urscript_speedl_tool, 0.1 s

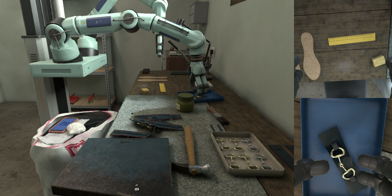R 275 323 1034, 9 100 0, 17 -1 -99, 46, tips 0 -34 158, 15 33 160, -15 35 160. L 82 129 1318, 0 100 0, -7 0 -100, 152, tips 0 92 177, 15 -91 178, -15 -91 178. Camera 357, 0 32 95, 100 1 0

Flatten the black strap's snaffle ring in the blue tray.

speedl(in_tool([-0.020, -0.011, -0.170, 0.00, 0.00, 0.00]), a=5) # right
rq_move(180) # right
set_thumb([0.000, 0.000, 0.000]) # right
set_index([0.000, 0.000, 0.000]) # right
set_middle([0.000, 0.000, 0.000]) # right
speedl(in_tool([0.000, 0.000, 0.000, 0.00, 0.00, 0.00]), a=5) # left
rq_move(0) # left
set_thumb([0.000, 0.000, 0.000]) # left
set_index([0.000, 0.000, 0.000]) # left
set_middle([0.000, 0.000, 0.000]) # left
